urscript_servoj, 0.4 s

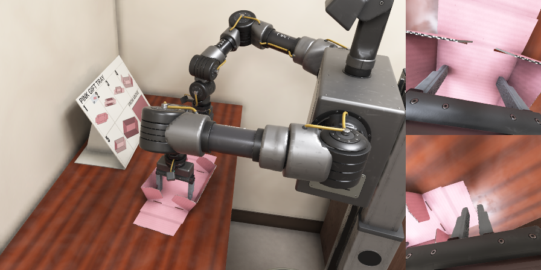R joints 98 25 -116 104 -67 1 -3, 502 -198 68, 0 -1 -100, -15 -99 1, 17. L joints 89 7 -113 91 -67 -1 83, 497 65 14, 0 0 -100, 100 -2 0, 97. Torso joints 724. Base. Camera 166 918 830, 23 -81 -54, -95 -31 6
servoj([1.7137, 0.4373, -2.0303, 1.8207, -1.1621, 0.0252, -0.0607]) # right
rq_move(215) # right
servoj([1.5526, 0.1152, -1.9708, 1.5855, -1.1685, -0.0229, 1.4531]) # left
rq_move(31) # left
set_torso([0.724])
set_base([0.000, 0.000, 0.0000])

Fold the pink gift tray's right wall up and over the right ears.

servoj([1.6448, 0.4467, -2.0761, 1.7710, -1.1118, -0.0329, -0.2468]) # right
rq_move(236) # right
servoj([1.5427, 0.1146, -1.9770, 1.5778, -1.1613, -0.0256, 1.4437]) # left
set_base([0.000, 0.000, 0.0001])
